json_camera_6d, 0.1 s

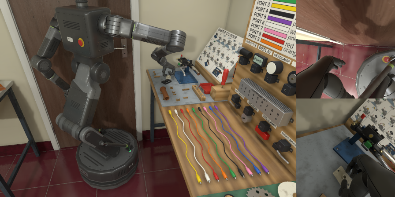R 157 -169 1476, 1 85 53, 94 -19 29, 9, tips 17 30 106, 18 65 108, 6 43 74, -10 40 66, -21 39 60. L -600 129 1579, 38 92 10, 71 -22 -67, 96, tips 15 12 123, 21 -106 124, 4 -106 125, -13 -107 122, -28 -104 102. Base. Camera 1484, 0 -84 -54
{"right": {"position": [0.157, -0.169, 1.476], "rotation": [-0.351, -0.497, 0.794, 0.937, -0.194, 0.292], "gripper": 0.009, "thumb": [0.017, 0.030, 0.106], "index": [0.018, 0.065, 0.108], "middle": [0.006, 0.043, 0.074], "ring": [-0.010, 0.040, 0.066], "little": [-0.021, 0.039, 0.060]}, "left": {"position": [-0.600, 0.129, 1.579], "rotation": [0.596, -0.327, 0.733, 0.706, -0.222, -0.673], "gripper": 0.096, "thumb": [0.015, 0.012, 0.123], "index": [0.021, -0.106, 0.124], "middle": [0.004, -0.106, 0.125], "ring": [-0.013, -0.107, 0.122], "little": [-0.028, -0.104, 0.102]}, "base": [0.000, 0.000, 0.000]}

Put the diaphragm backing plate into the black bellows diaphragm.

{"right": {"position": [0.157, -0.168, 1.477], "rotation": [-0.350, -0.498, 0.793, 0.937, -0.194, 0.292], "gripper": 0.008, "thumb": [0.018, 0.031, 0.106], "index": [0.018, 0.063, 0.108], "middle": [0.006, 0.043, 0.074], "ring": [-0.010, 0.040, 0.066], "little": [-0.021, 0.039, 0.060]}, "left": {"position": [-0.600, 0.129, 1.579], "rotation": [0.596, -0.328, 0.733, 0.706, -0.222, -0.673], "gripper": 0.096, "thumb": [0.015, 0.012, 0.123], "index": [0.021, -0.106, 0.124], "middle": [0.004, -0.106, 0.125], "ring": [-0.013, -0.107, 0.122], "little": [-0.028, -0.104, 0.102]}, "base": [0.000, 0.000, 0.000]}
